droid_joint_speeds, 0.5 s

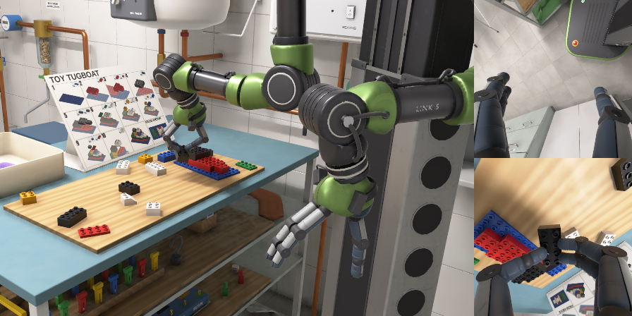R joints 49 -14 108 -31 -105 -51, 234 -487 92, 16 -20 -97, 99 2 15, 14, tips 0 -17 129, 12 15 131, -12 15 131. L joints 1 -50 136 0 -109 -1, 148 222 140, 28 0 -96, -96 0 -28, 126, tips 0 75 145, 12 -74 147, -12 -74 147. Torso joints 724. Base. Camera 470 819 529, -28 -90 -32, -96 28 5

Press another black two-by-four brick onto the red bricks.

[0.55, 0.03, -0.04, -0.11, 0.60, -1.27, 1.00, 0.000, 0.000, 0.000, 0.000, 0.000, 0.000, 0.000, 0.000, 0.000, 0.01, 0.00, 0.00, 0.00, 0.00, -0.01, 0.00, 0.000, 0.000, 0.000, 0.000, 0.000, 0.000, 0.000, 0.000, 0.000, 0.000, 0.000, 0.000, 0.000]
